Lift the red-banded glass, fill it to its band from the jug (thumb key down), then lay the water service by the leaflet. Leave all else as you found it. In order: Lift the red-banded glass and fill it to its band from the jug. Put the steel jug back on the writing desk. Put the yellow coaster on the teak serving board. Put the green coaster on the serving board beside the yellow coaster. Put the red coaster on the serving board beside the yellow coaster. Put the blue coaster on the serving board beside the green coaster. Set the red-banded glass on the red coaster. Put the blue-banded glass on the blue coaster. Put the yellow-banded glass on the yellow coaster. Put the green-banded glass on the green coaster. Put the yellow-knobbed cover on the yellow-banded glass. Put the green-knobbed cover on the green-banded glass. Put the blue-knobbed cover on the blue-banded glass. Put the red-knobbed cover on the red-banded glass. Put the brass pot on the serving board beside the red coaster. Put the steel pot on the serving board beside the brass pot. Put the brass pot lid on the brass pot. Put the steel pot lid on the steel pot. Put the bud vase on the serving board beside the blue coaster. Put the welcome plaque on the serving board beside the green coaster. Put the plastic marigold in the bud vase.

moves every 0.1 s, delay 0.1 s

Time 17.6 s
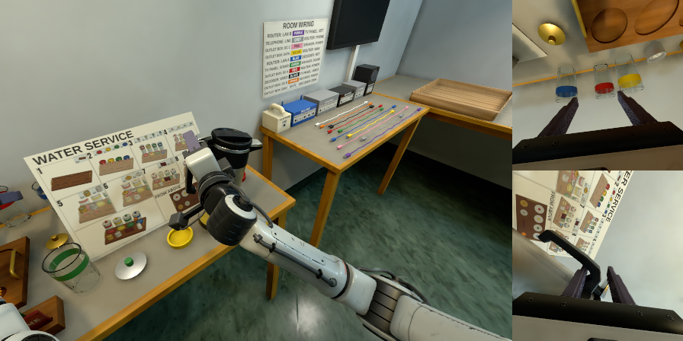C537 R460564366454502589476403490043e555599289 L333599342451553569418500442083e427593262 E486538

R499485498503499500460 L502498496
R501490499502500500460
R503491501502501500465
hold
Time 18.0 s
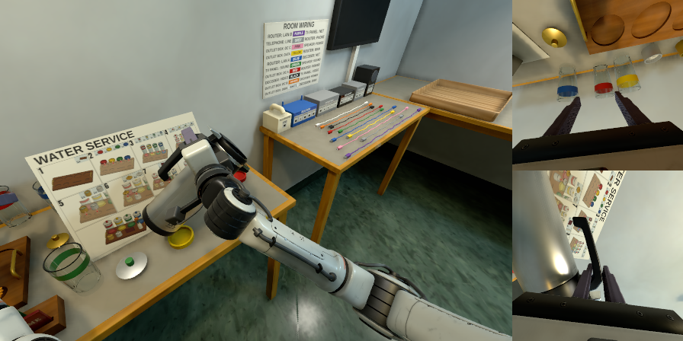C537 R460563366455502589475404490026e555598290 L333599341451553569418500442083e427593261 E486538

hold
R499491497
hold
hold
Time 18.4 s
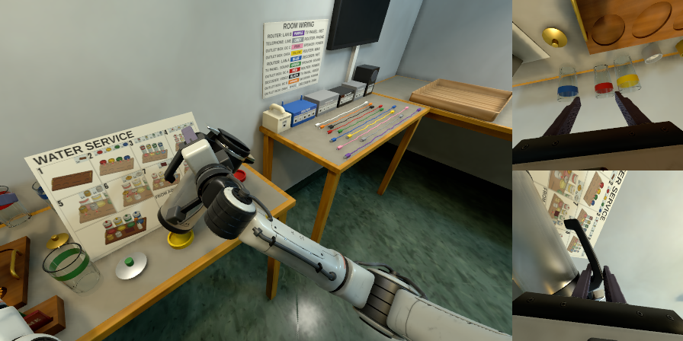C537 R460562366454501589475404488026e555598290 L333599341451553569418500442083e427593261 E486538

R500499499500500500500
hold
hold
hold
